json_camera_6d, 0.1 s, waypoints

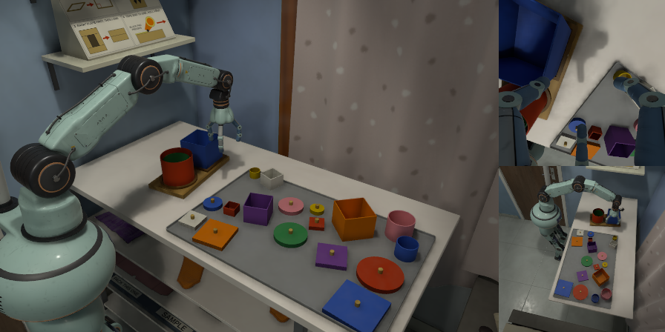R -102 -96 1563, 2 86 51, 83 27 -49, 107, tips 0 -62 147, 53 31 147, -53 31 147. Base. Camera 862, -2 -86 -51
{"arm": {"position": [-0.102, -0.096, 1.563], "rotation": [0.561, -0.431, 0.707, 0.828, 0.270, -0.492], "gripper": 0.107, "thumb": [0.000, -0.062, 0.147], "index": [0.053, 0.031, 0.147], "middle": [-0.053, 0.031, 0.147]}, "base": [0.000, 0.000, 0.000]}

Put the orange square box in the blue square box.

{"arm": {"position": [-0.102, -0.096, 1.563], "rotation": [0.561, -0.431, 0.707, 0.828, 0.270, -0.492], "gripper": 0.107, "thumb": [0.000, -0.062, 0.147], "index": [0.053, 0.031, 0.147], "middle": [-0.053, 0.031, 0.147]}, "base": [0.000, 0.000, 0.000]}
